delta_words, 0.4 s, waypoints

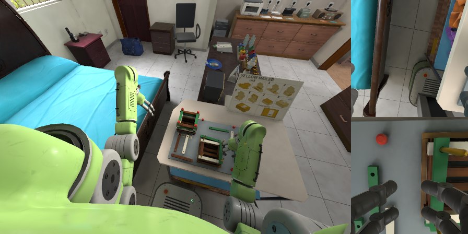R 320 685 234, -1 100 0, -97 -1 24, 28, tips 19 -22 146, 18 22 146, -18 22 147, -18 -22 147. L -213 562 444, 0 100 0, 100 0 -9, 126, tips 18 74 147, 18 -74 147, -18 -74 147, -18 74 147. Base. Camera 776, 0 81 58, 100 0 0

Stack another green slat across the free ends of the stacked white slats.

R right 71 down 37 away 5 cw 5 open 1t500501500m500500500r500500500 L right 1 tipaway 0
